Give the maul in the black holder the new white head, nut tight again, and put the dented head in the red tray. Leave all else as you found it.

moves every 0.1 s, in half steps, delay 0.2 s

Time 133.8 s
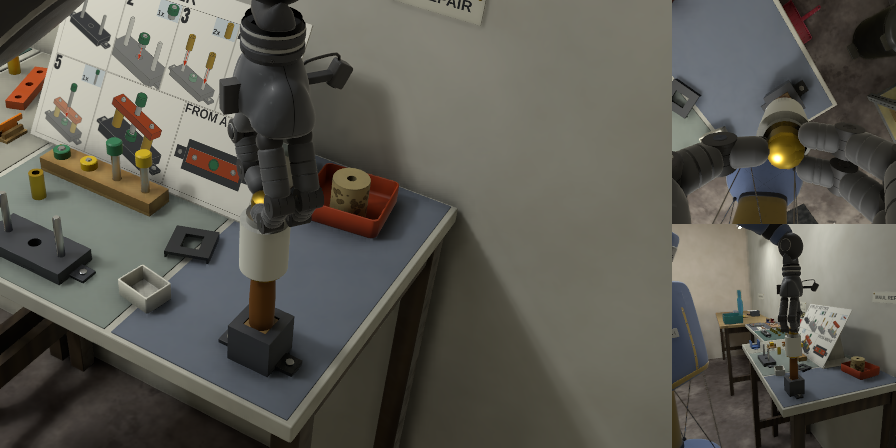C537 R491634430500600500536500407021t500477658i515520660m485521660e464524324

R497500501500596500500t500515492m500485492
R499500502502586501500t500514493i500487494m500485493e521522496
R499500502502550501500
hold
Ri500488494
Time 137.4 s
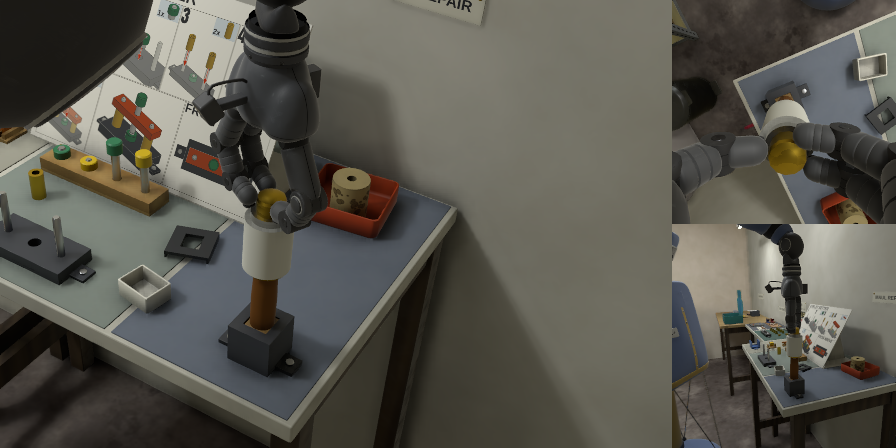C537 R492634429500600500441500580025t500475658i515517658m485528661e469528323

R488436497502500496500i500514501m500503499e474474489
R478432495505500487500t500498500i500504501m500499498e468468474
R469438491508500475500i500499501
R463444489510500470500
R462448488510500470500
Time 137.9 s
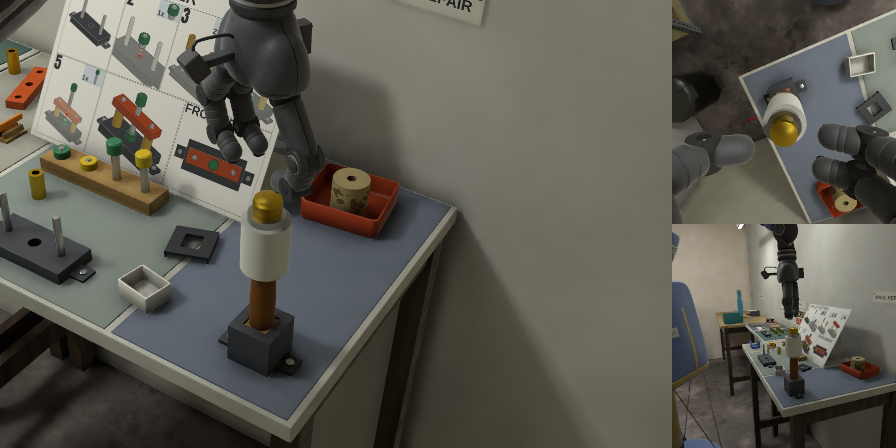C537 R489621429506600502441501581048t500465659i515535660m485534660e462522320

R464456492509500473500i500499500
R468464493507500477500
R478474495504500484500
R486484496502500490500
R494492500
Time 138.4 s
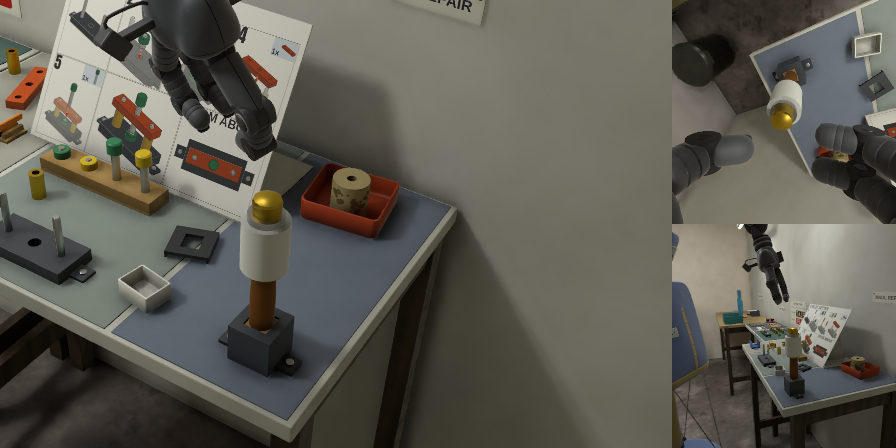C537 R482610426530595510442509581047t500465659i515534660m485534660e453515310

hold
R496498500
Re497500497
hold
hold
hold
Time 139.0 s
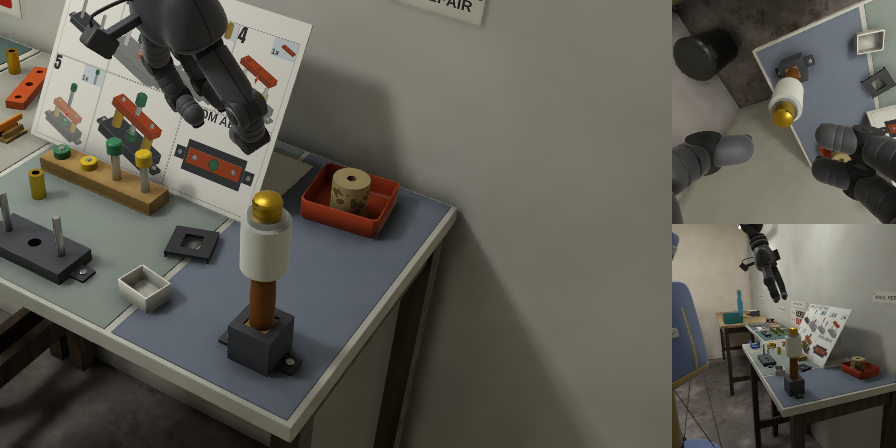C537 R481608426532594511443510581047t500465659i515534660m485534660e450513308

hold
hold
hold
hold
hold
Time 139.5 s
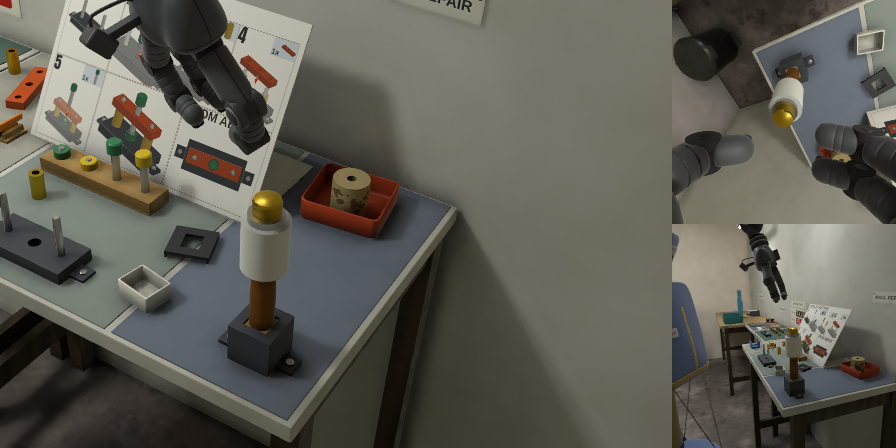C537 R481608426532594511443510581047t500465659i515534660m485534660e450513308

hold
hold
hold
hold
hold
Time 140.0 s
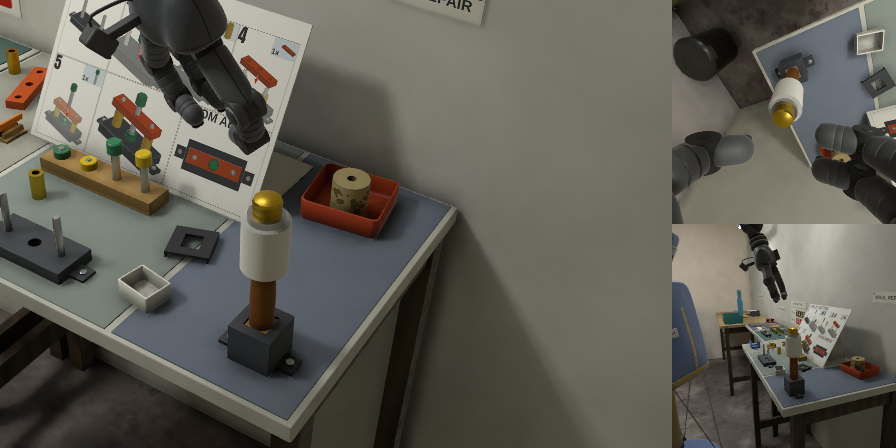C537 R481608426532594511443510581047t500465659i515534660m485534660e450513308

done
